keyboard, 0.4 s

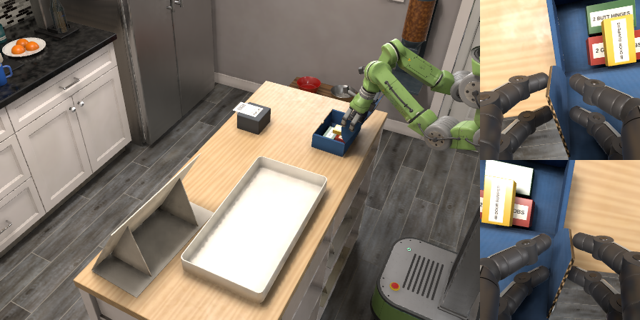R 528 1088 1694, -21 97 15, 33 -8 94, 19, tips 18 -15 146, 18 20 146, -18 13 146, -18 -19 146. L 427 1090 1519, -23 97 9, 65 8 76, 18, tips 18 16 146, 18 -18 146, -18 -14 146, -18 18 146. Base. Camera 2133, 0 64 77, 100 1 0

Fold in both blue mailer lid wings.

R> d4 r70 w16 k9 e9 j4 z20 thumb 0 -3 0 index 0 0 1 middle 0 4 0 ring 0 1 0 L> a15 r65 s9 i8 q8 l6 z22 thumb 0 3 0 index 0 -2 0 middle 0 -4 0 ring 0 0 1
